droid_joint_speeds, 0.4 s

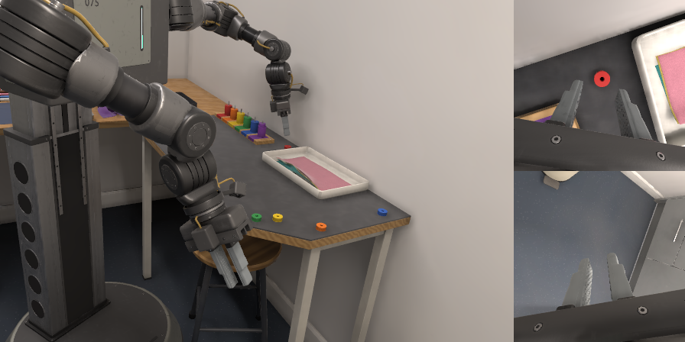R joints 93 24 -123 101 -46 -33 65, 608 -178 91, 52 5 -85, 84 10 53, 21. L joints 105 110 -124 105 -58 -16 112, 257 680 72, 22 13 -97, 50 -86 0, 43. Torso joints 742. Base. Camera 918 -718 563, -44 81 -40, 85 52 10

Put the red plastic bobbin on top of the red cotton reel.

[0.00, 0.00, 0.00, 0.00, 0.00, 0.00, 0.00, 0.81, -0.16, -0.29, -0.46, -0.18, 0.61, 0.05, 0.12, 0.61, -0.002, 0.000, 0.000, 0.000]
